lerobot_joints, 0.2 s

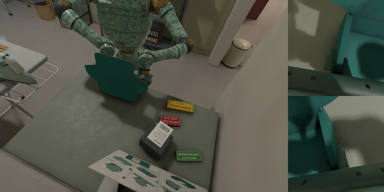R joints 107 1 -118 85 96 -74 119, 548 23 821, 36 -3 -93, -12 -99 -1, 9. L joints 64 47 -61 104 78 -95 72, 573 241 823, 39 -3 -92, -12 -99 -2, 9. Torso joints 251. Base. Camera 1139 349 1532, -61 -9 -79, -22 97 6
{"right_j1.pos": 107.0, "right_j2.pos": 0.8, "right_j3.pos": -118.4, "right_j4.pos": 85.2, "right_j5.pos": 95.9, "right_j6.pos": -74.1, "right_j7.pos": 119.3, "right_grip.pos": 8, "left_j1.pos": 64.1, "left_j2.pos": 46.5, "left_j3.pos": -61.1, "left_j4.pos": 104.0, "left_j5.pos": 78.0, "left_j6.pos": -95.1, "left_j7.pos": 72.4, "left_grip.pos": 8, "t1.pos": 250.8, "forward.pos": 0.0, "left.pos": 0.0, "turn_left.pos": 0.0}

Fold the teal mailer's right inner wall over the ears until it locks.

{"right_j1.pos": 109.7, "right_j2.pos": 8.2, "right_j3.pos": -120.1, "right_j4.pos": 93.5, "right_j5.pos": 93.4, "right_j6.pos": -71.3, "right_j7.pos": 118.0, "right_grip.pos": 9, "left_j1.pos": 65.2, "left_j2.pos": 42.3, "left_j3.pos": -63.5, "left_j4.pos": 107.0, "left_j5.pos": 77.3, "left_j6.pos": -100.9, "left_j7.pos": 81.9, "left_grip.pos": 5, "t1.pos": 249.8, "forward.pos": 0.0, "left.pos": 0.2, "turn_left.pos": 0.0}
